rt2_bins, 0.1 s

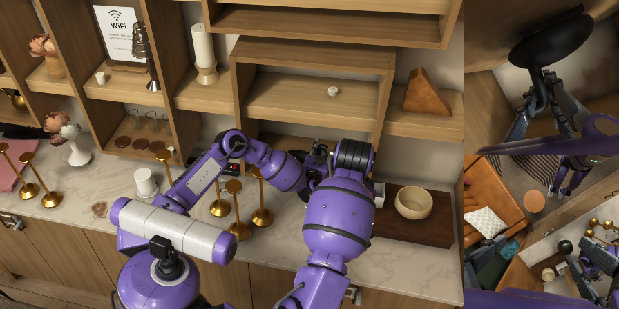R 406 -199 1549, 0 0 -100, 0 100 0, 128. L 755 309 1205, 71 70 -12, -68 71 18, 20. Camera -45 -620 2422, 29 64 -71, 87 -49 -8

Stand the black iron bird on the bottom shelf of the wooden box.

0 128 128 128 128 128 128 0 128 128 127 128 128 128 255
